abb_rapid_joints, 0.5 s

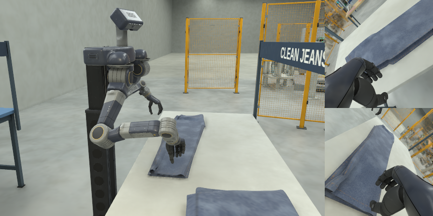R joints 93 39 -77 92 84 -99 -91, 350 -305 89, 8 12 -99, 7 99 13, 38, tips 15 20 124, 21 73 125, 4 73 125, -12 73 121, -28 76 109. L joints -9 -40 87 108 75 -86 -63, 128 466 88, 0 -1 -100, -100 0 0, 37, tips 15 -21 124, 21 -73 126, 4 -73 126, -12 -73 122, -28 -75 109. Torso joints 626. Base. Camera 466 -1438 616, -14 96 -25, 99 15 0
T_ROB_R: MoveAbsJ [93.2,39.3,-76.8,92.5,84.1,-99.4,-90.8], vmax, fine, tool0;
T_ROB_R: g_MoveTo 37.8;
T_ROB_R: Set_thumb [15.1,20.4,124.2];
T_ROB_R: Set_index [21.0,73.3,125.2];
T_ROB_R: Set_middle [3.9,73.2,125.5];
T_ROB_R: Set_ring [-12.5,73.2,121.4];
T_ROB_R: Set_little [-27.7,75.7,109.1];
T_ROB_L: MoveAbsJ [-9.3,-40.3,86.5,108.4,74.8,-85.8,-63.4], vmax, fine, tool0;
T_ROB_L: g_MoveTo 37.5;
T_ROB_L: Set_thumb [15.2,-20.6,124.1];
T_ROB_L: Set_index [20.9,-72.9,125.7];
T_ROB_L: Set_middle [3.8,-73.1,125.6];
T_ROB_L: Set_ring [-12.3,-73.4,122.0];
T_ROB_L: Set_little [-28.1,-75.1,109.2];
Set_torso [626.5];
Set_base [0.0,0.0,0.0];

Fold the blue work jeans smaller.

T_ROB_R: MoveAbsJ [96.7,42.2,-82.7,92.4,84.4,-99.7,-91.4], vmax, fine, tool0;
T_ROB_R: g_MoveTo 37.5;
T_ROB_R: Set_thumb [15.1,20.4,124.5];
T_ROB_R: Set_index [20.9,74.1,125.4];
T_ROB_R: Set_middle [3.9,73.3,125.1];
T_ROB_R: Set_ring [-12.5,73.2,121.3];
T_ROB_R: Set_little [-27.9,75.0,109.3];
T_ROB_L: MoveAbsJ [-9.3,-40.4,86.6,108.4,74.9,-85.8,-63.3], vmax, fine, tool0;
T_ROB_L: Set_thumb [15.2,-20.1,124.1];
T_ROB_L: Set_index [20.9,-72.9,124.9];
T_ROB_L: Set_ring [-12.2,-73.5,121.9];
T_ROB_L: Set_little [-28.0,-75.3,109.2];
Set_base [0.2,0.2,0.0];
